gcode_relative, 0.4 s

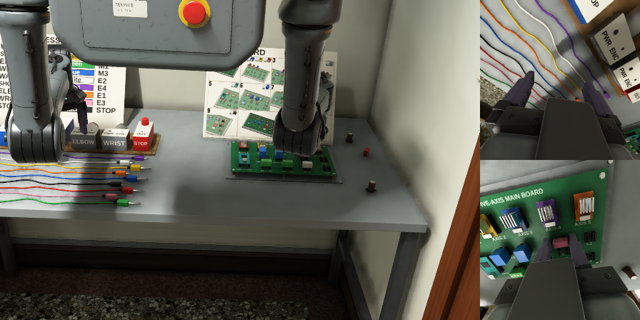R 452 -348 43, 0 0 -100, -1 -100 0, 36. L 380 320 103, 0 0 -100, 64 -77 0, 94. Base. Camera -847 -104 696, 88 -4 -47, -1 -100 5

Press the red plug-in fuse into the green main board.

T1 G91 G1 X0.5 Y-1.3 Z15.9
